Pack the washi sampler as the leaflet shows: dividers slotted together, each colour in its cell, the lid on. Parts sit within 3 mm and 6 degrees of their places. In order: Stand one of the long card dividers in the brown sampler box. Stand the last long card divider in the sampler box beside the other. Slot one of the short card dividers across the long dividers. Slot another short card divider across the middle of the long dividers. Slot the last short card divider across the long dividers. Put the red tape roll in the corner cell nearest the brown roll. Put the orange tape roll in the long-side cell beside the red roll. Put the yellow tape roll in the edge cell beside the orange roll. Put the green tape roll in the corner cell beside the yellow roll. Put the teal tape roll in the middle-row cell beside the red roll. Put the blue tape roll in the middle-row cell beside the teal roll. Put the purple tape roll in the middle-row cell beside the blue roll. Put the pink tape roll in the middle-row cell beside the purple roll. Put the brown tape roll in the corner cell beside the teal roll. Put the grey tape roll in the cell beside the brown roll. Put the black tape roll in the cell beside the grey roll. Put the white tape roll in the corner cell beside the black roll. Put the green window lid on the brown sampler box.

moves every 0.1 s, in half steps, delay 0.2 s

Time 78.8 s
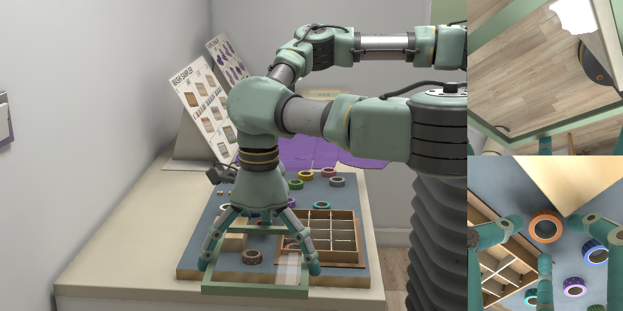C519 R510630535500600500480500598052t500466646i530517646m470517646e546550593 L506611456500600500514500599142t500593639i582453638m418453638e560548410

R502514504t500504500i497498500m503498500
R502526504t500508500i494496500m506496500
R502526504t500503499i496497499m505497499
R501514501t500502500i498499500m502499500 L503498503
Rt500504500i496498500m504498500 Li494502504m505502503
R503496500t500503501i497499501
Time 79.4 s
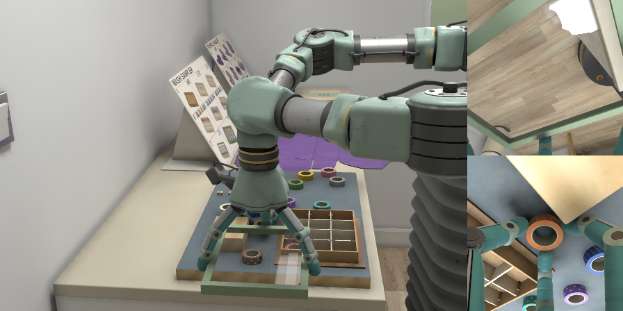C519 R510634536500600500480500598042t500471646i525514646m475514646e546553593 L506611457500600500514500599142t500593639i582453638m418453638e560548410

R504488501t500504500i497498500
R503476503t500501499i498499499m502499499
R503458503t500505498i493496497m507496497
R501446501t500508497i489494495m511493495
R506454497500504500500i489494495
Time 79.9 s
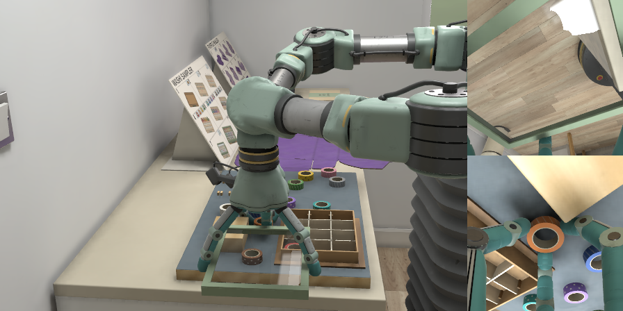C519 R510631535500600500480500598036t500474646i523513646m478513646e546551594 L506611457500600500514500599142t500593639i582453639m417453638e560548410

R511470491500510500500t500508497
R521484481501524499500i490494496
R526488472500534500500m511495496
R530490465500542500500
R532494464500544500500
